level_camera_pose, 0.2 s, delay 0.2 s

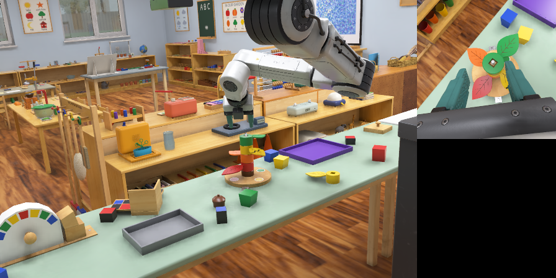R 87 348 1354, 10 78 62, 99 0 -15, 58. Base. Camera 1368, -2 28 96, 100 7 0
R522587589510578562599500485058 B500500500

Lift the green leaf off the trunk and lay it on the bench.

R526588596523566571595500470058
